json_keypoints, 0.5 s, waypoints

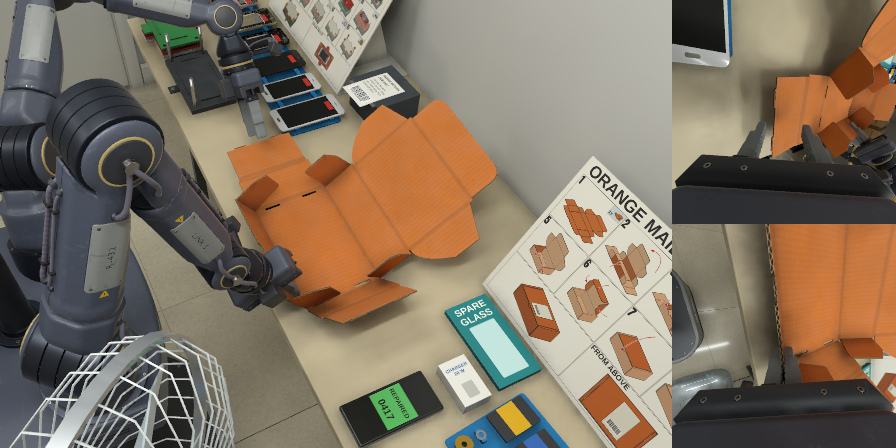R 395 -127 37, 53 13 -84, 85 -5 53, 3. L 479 228 86, 1 -58 -82, 2 -82 58, 50. Base. Camera 149 -735 977, 31 57 -76, 90 -44 3
{"right": {"points": [332.1, -141.9, 137.6, 385.7, -126.1, 30.8, 405.0, -127.2, 42.8]}, "left": {"points": [477.1, 297.0, 184.2, 479.2, 199.1, 106.5, 477.9, 256.6, 65.9]}, "base": [0.0, 0.0, 0.000]}

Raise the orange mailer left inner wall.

{"right": {"points": [332.4, -142.1, 136.9, 386.8, -125.9, 30.7, 404.1, -127.0, 41.4]}, "left": {"points": [477.3, 267.5, 155.8, 479.6, 169.7, 77.9, 478.3, 227.2, 37.4]}, "base": [0.0, 0.2, 0.000]}
